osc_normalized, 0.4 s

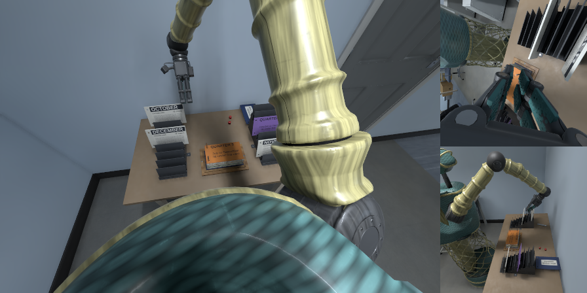R 690 -194 1046, -62 24 -75, 70 -26 -67, 13. Base. Head -30 54. Camera 113 -37 1476, 51 -29 -81, -50 -87 0

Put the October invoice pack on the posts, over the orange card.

[0.414, 0.427, 0.038, -0.142, -0.378, -0.002, 0.77, 0.000, 0.000, 0.000, 0.000, 0.000]
